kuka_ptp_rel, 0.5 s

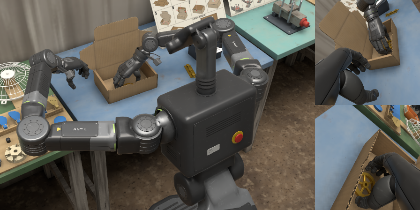R joints 100 25 -99 88 108 -48 -31, 514 20 18, 0 0 -100, 7 100 0, 64, tips 15 10 125, 21 88 126, 4 91 125, -12 90 121, -28 92 108. L joints 108 66 -88 98 125 -61 -43, 512 243 153, 7 -17 -98, -35 92 -18, 50, tips 15 -14 124, 21 -79 125, 4 -80 126, -12 -79 122, -27 -82 109. Torso joints 172. Base. Camera -655 684 1211, 59 -41 -69, -55 -84 3

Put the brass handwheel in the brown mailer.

R: PTP_REL {A1 1.25, A2 0.29, A3 0.92, A4 0.52, A5 0.55, A6 -1.36, A7 0.71}
R: GRIP(76.3)
R: SET_thumb({thumb_x 0.1, thumb_y -11.3, thumb_z -0.5})
R: SET_index({index_x -0.1, index_y 6.4, index_z -1.4})
R: SET_middle({middle_x 0.1, middle_y 2.3, middle_z 0.1})
R: SET_ring({ring_x 0.1, ring_y 7.2, ring_z 0.0})
R: SET_little({little_x 1.1, little_y 3.8, little_z -1.3})
L: PTP_REL {A1 0.04, A2 0.06, A3 0.01, A4 0.13, A5 -0.03, A6 0.02, A7 0.07}
L: GRIP(50.2)
